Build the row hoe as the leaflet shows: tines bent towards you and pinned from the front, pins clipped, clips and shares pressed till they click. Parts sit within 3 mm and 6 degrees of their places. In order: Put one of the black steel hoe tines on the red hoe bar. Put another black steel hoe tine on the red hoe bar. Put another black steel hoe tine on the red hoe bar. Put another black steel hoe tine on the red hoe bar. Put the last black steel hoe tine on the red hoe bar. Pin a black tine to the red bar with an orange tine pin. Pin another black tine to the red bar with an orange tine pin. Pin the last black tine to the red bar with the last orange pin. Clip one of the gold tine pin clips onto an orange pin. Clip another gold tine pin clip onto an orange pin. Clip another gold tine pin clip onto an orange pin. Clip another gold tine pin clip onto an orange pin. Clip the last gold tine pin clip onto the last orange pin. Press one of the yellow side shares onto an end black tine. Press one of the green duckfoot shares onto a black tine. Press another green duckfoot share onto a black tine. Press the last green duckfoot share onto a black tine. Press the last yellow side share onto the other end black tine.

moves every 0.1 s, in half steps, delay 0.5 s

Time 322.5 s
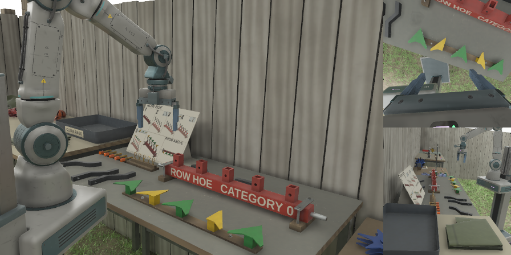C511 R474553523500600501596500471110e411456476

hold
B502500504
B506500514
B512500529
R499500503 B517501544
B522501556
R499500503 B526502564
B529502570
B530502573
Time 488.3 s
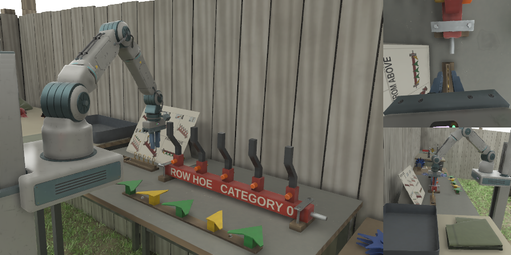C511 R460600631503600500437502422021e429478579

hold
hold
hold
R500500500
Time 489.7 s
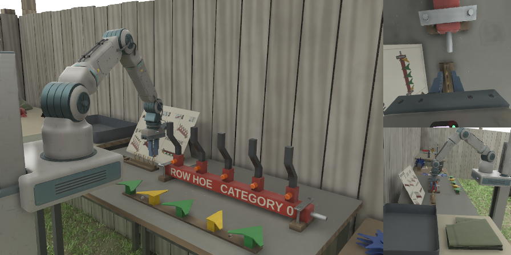C511 R459610632500600500434500425021e431484582

R500500500500502500479
hold
R500500500500500500500
hold
R500496500
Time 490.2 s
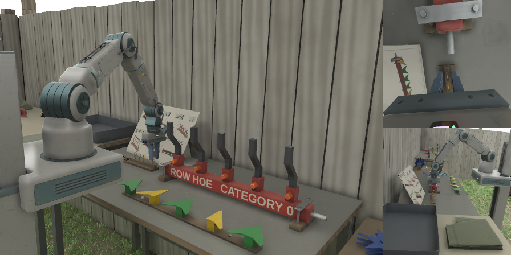C511 R459614632500600500434500425021e432487584

R500478500
R503458497
R514442491
R532436482
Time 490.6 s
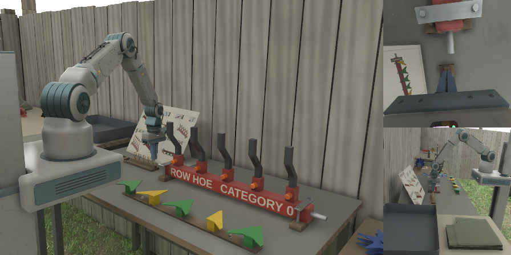C511 R459614632500600500433500425001e432487584

R555438469
R573446456
R583452452
R584454450
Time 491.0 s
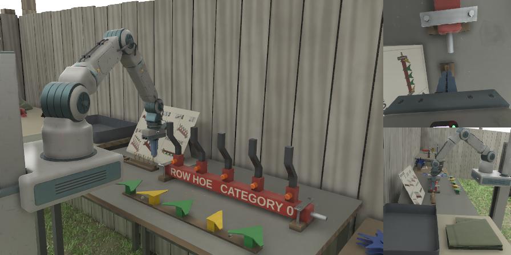C511 R460608631500600500433500425001e431484582

R582460446500498500500
R581466442
R574474445
R559486451
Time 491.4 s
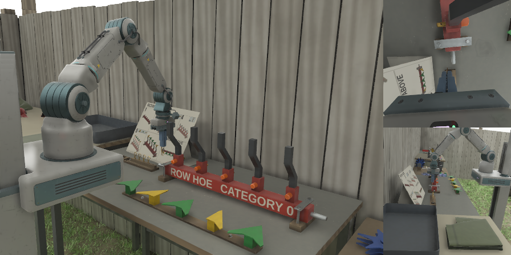C511 R473595624500600500433500425001e436475575

R536504465
R516518481
R504518494
R499512498
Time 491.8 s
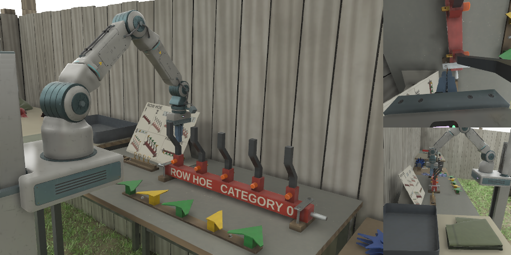C511 R491586612500600500434501425001e444469566

hold
R500502500
R500502500
hold
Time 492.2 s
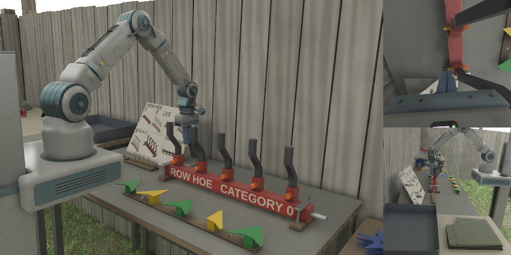C511 R497588606500600500434500425001e450469563

hold
hold
R498500501
R494502500498500501500
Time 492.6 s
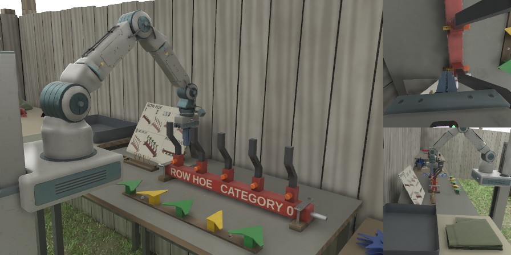C511 R497589606500600500434500425001e450470563

R492506501496500501500
R492506501
R493506498499500503500
R497506497
R499510498
R499510498
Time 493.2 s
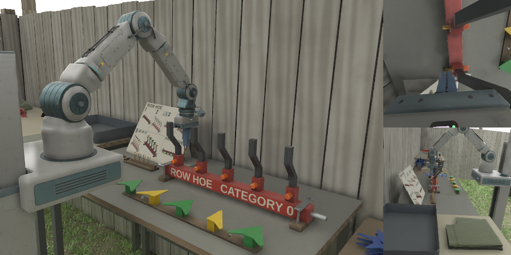C511 R497589606500600500434500425001e450470563

R499510498
R502512499
R500512500
R500512500
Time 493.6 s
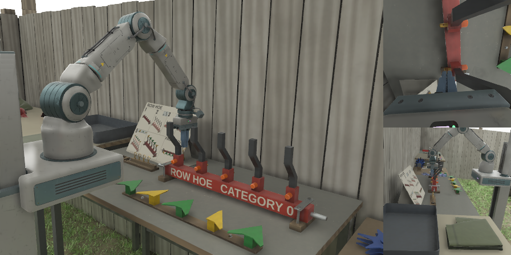C511 R495591605499600498434498425001e450471564

R500510500
R500510500
R498510501
R498510501
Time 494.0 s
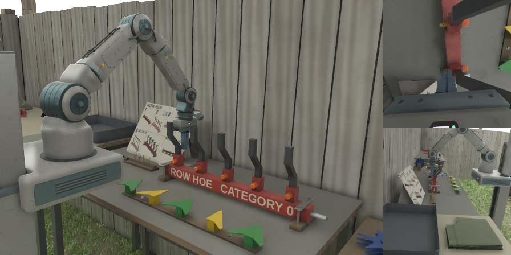C511 R495593605499600498434498425001e451472565

R498512501
R498512501
R498516501
R497518503
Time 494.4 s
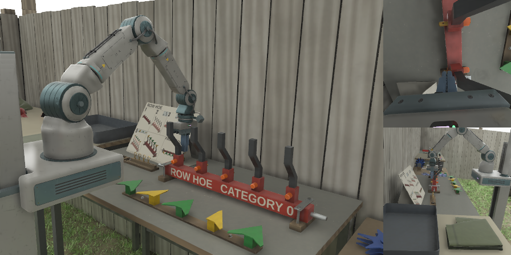C511 R495596605499600498434498425001e451474566

R501500502
hold
hold
hold
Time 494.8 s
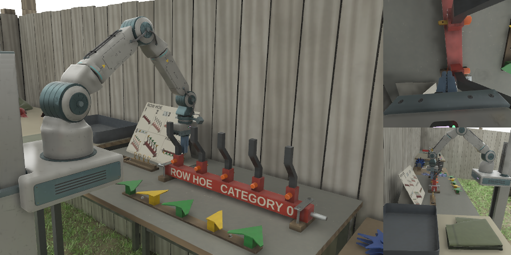C511 R495597605499600498434498425001e452475566

hold
hold
R500498500
R500496500500500500500
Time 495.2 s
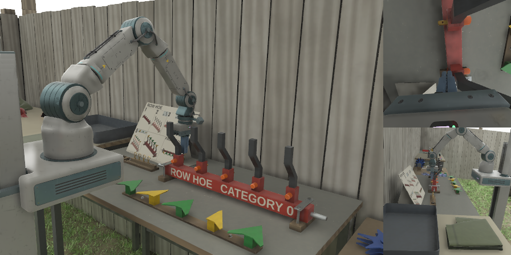C511 R495597605498600498434497425001e451475566

hold
R501496502
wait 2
R500500500
hold
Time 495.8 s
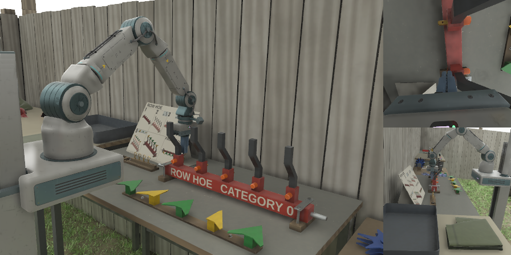C511 R495597605499600498434497425001e451474566

hold
hold
R500500500500500500510
R500498500500500500507
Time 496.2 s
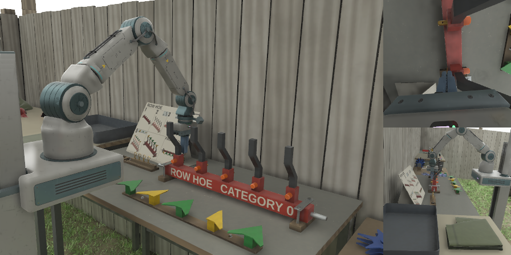C511 R495597605499600498434497425001e451474566

hold
R499500498
hold
hold
R500494500
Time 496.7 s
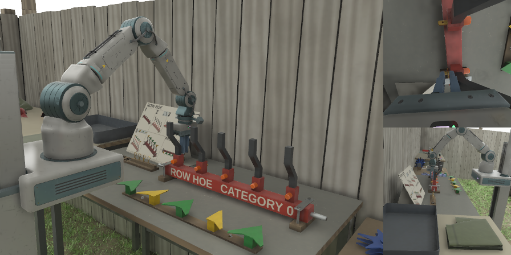C511 R495597605499600498434498425011e451474566

R503478501
R502466506
R497462514
R486470525
R464488537
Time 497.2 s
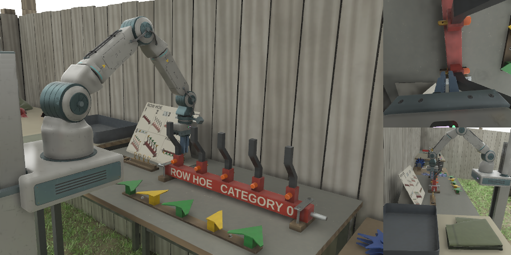C511 R495597605499600498434498425007e451474566

R443504547500500500503
R426512555502500499500
R419516558502500499509
R416520555502502499500
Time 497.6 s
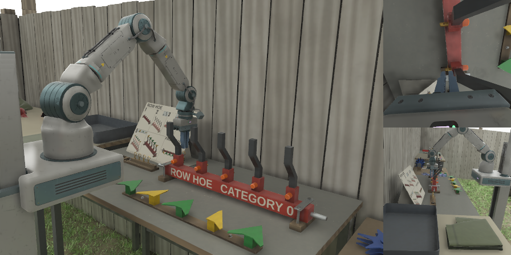C511 R495591606499600498434498425007e449471565

R416524555
R416526556502500499500
R421528557
R431532551502500499500
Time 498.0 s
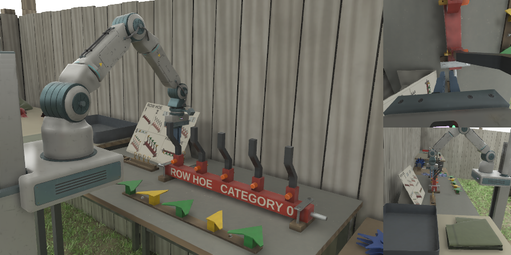C511 R484590616499600498434498425010e442472569

R447534541
R470534524
R488530509
R498520501
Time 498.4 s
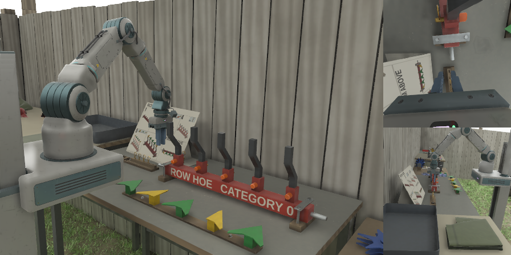C511 R465595628499600499434499425018e432475576

R500510500
hold
hold
R502500499
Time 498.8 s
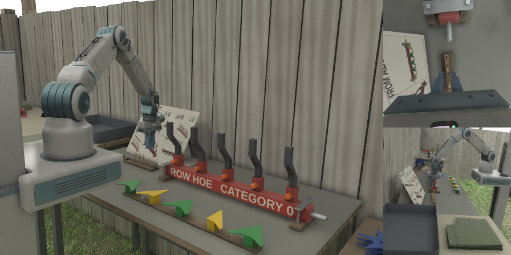C511 R453603637500600500434500425018e425482582

hold
hold
R500516500
R499534498
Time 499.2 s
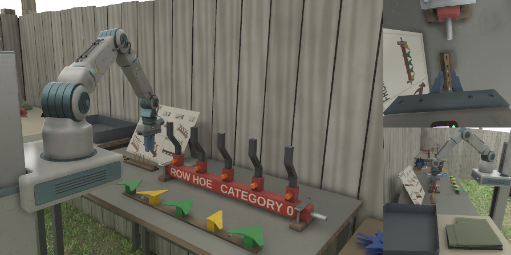C511 R453606638500600500434500425018e426484583

R499540498
R500532500
R500518500
hold
hold
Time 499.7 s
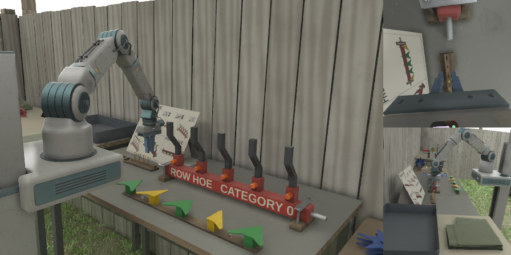C511 R453608637500600500434500425018e426485584

hold
R500500500500500500482
hold
hold
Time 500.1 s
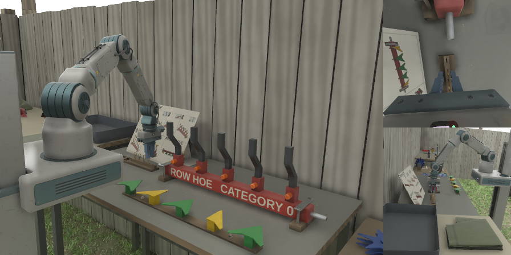C511 R453614638500600500434500425018e427489586

hold
R500488500
R500468500
R509448497
R527440488
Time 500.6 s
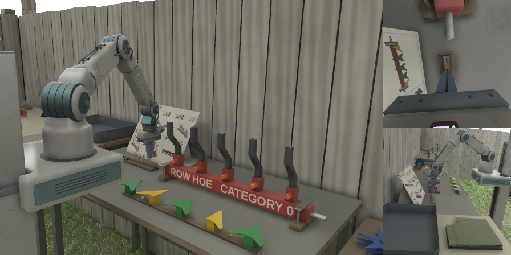C511 R453614637500600500434500425002e427489586

R551442477
R574452464
R590460454
R595464450e559476463
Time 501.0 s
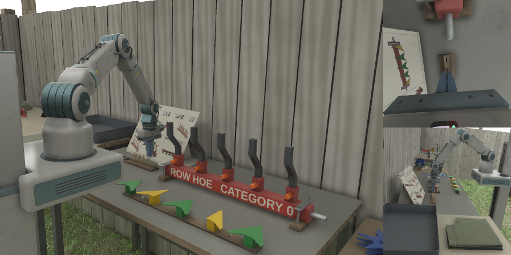C511 R453611638500600500434500425001e426487585

R594466448
R593470445
R589474441
R588476438
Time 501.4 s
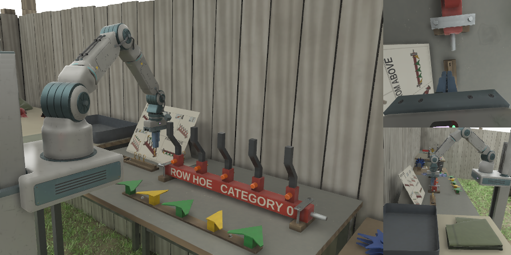C511 R463599633500600500434500425001e431479579

R586480432
R584482426
R579486424
R575488421
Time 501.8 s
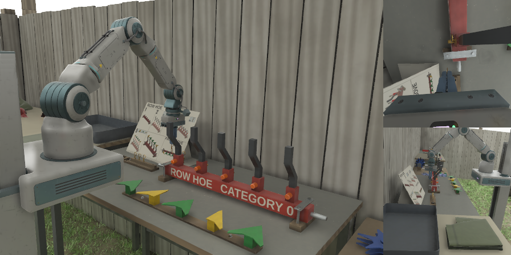C511 R484591621500600500434500425001e443474571

R570490419
R563496421
R545508438
R525522463
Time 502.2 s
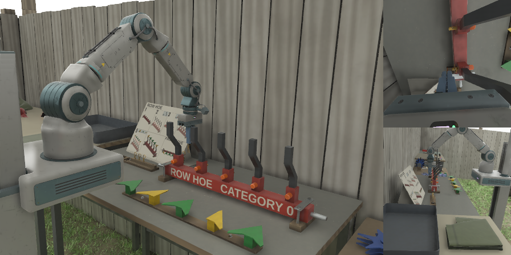C511 R503587607500600500434500425001e453471563

R508524482
R500516494500498500500
hold
R500504500
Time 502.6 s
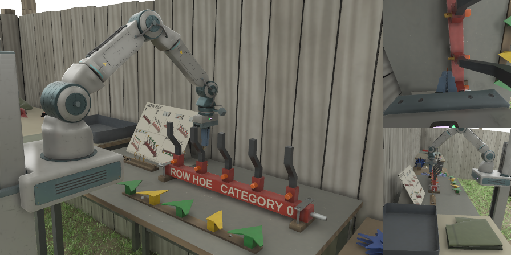C511 R518585589500600500434500425001e461470554

hold
hold
hold
hold
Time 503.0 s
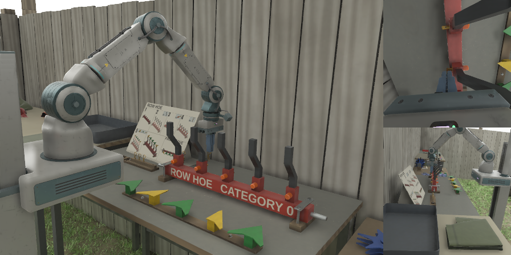C511 R522589584500600500434500425001e465472552

R498500501
R494502500498500501500
R492504501497500503500
R492506501
R494508500498500501500
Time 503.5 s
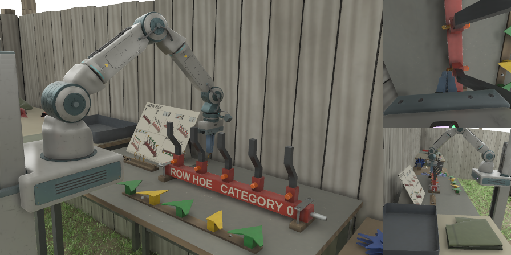C511 R522590584500600500434500425001e465472553

R496508500
R500508500
R502510499
R501510497
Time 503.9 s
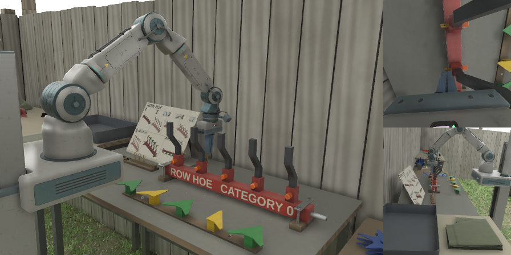C511 R520590584498600499434498425001e465472553

R499510498
R500512500
R500512500
R500510500
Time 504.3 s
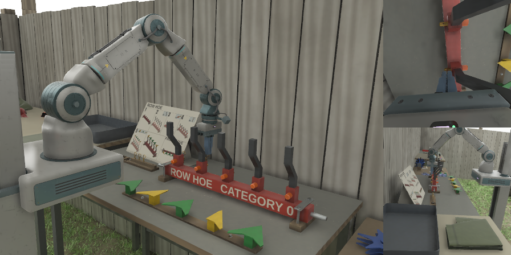C511 R520592584498600498434498425001e465473554

R500510500
R500510500
R498510501
R499510503
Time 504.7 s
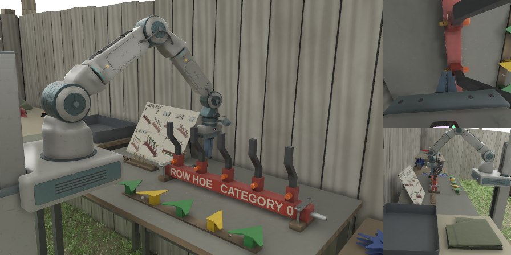C511 R520595584498600498434498425001e466475555

R499510503
R497514503
R498518505
R501500502
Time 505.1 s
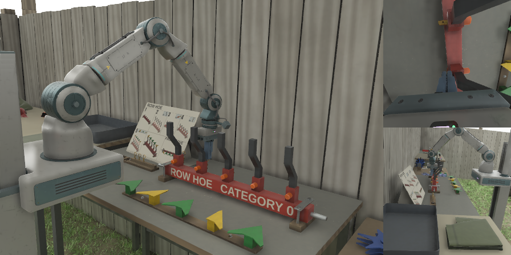C511 R520597584498600498434498425001e466476555

hold
hold
hold
hold
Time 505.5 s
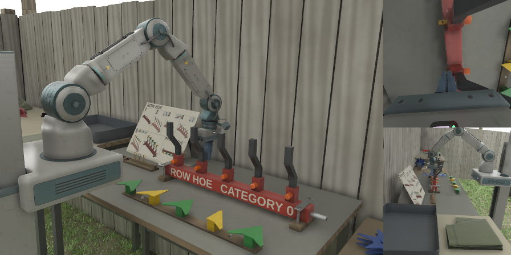C511 R520597584499600498434498425001e467477555

hold
R501498502
R501496502
R499494503
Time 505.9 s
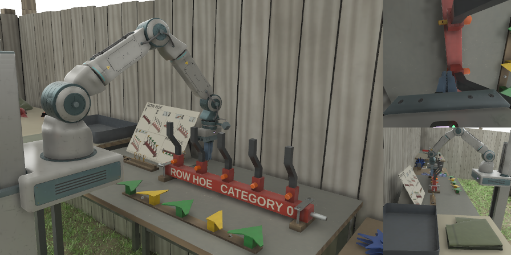C511 R520597584498600498434497425001e466477555

hold
R501496504
hold
R500500500500500500500
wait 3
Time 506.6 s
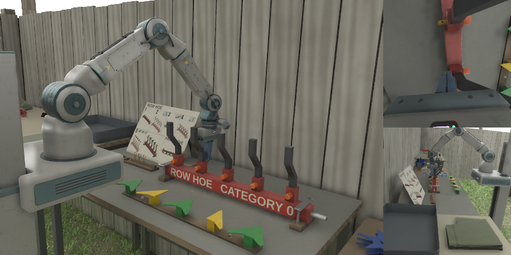C511 R520597584498600498434497425001e466476555

R500498500500500500510
R500498500500500500507
hold
hold
hold
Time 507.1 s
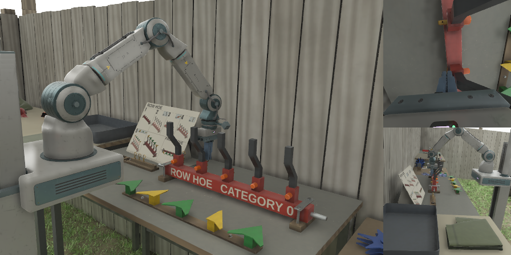C511 R520597584499600498434497425001e466476556

hold
hold
R501486502
R502470506501502502500
R499462515
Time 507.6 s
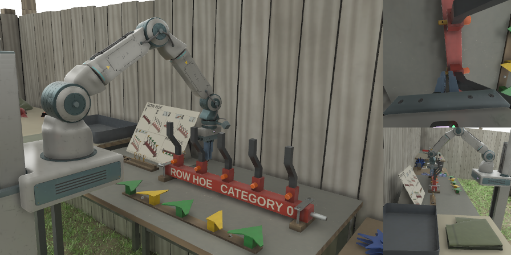C511 R520597584499600498434497425007e466476555

R494462525
R479474546
R458490565
R441502577502500499500
R432506581501500497504
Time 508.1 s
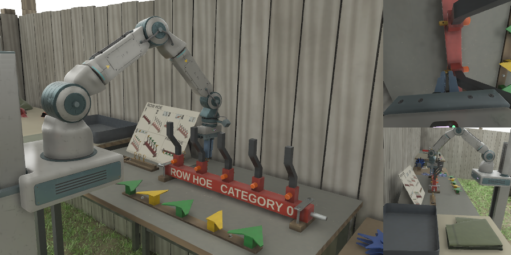C511 R520594584498600498434497425007e465475555

R423508575
R417510569502500499504
R412512562
R409514555500500500503
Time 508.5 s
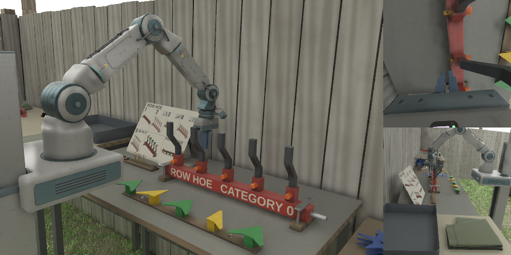C511 R515588593498600498434497425007e460473558

R407516554500500500500
R407516555
R409516555502500499500
R410516557
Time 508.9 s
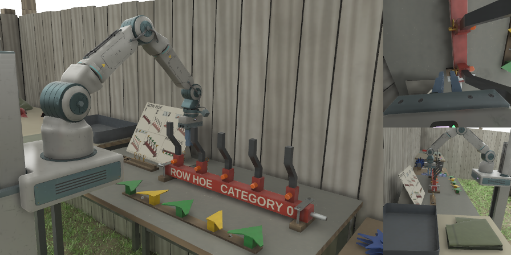C511 R498590610499600499434498425015e450474566

R411516560
R412516562502500499503
R419520558
R430524552
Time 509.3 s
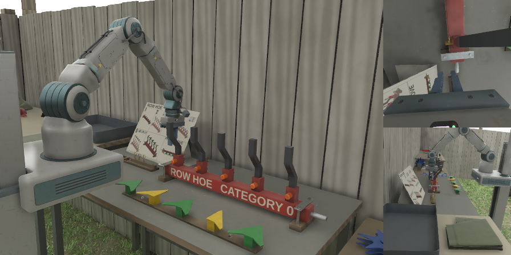C511 R478593622499600499434499425018e439475573

R451530535
R475534518
R491526505
R500514500
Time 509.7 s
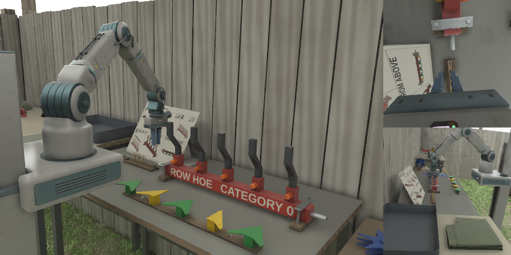C511 R459597635499600500434500425019e427478580

hold
R500502500
hold
hold
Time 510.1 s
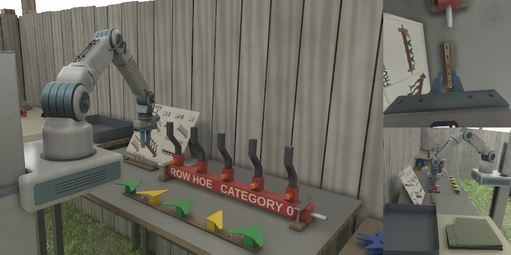C511 R447603643500600500434500425021e421485585

hold
R499518498
R497534497
R497540497
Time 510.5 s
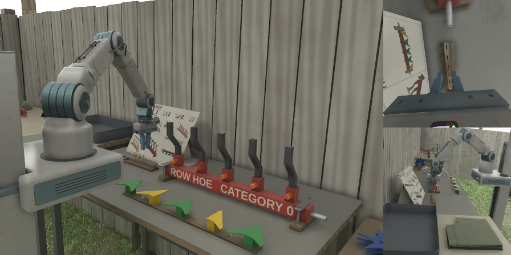C511 R447605644499600501434500425021e421486586

R497534499
R499520498
hold
hold
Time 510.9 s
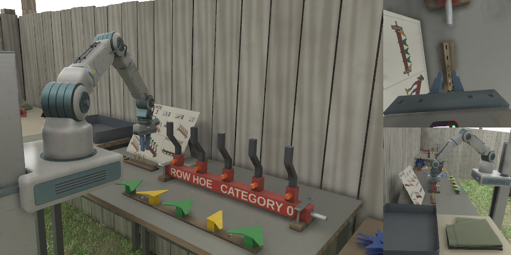C511 R447608643499600501434500425021e421487586

R500500500500500500479
hold
hold
hold
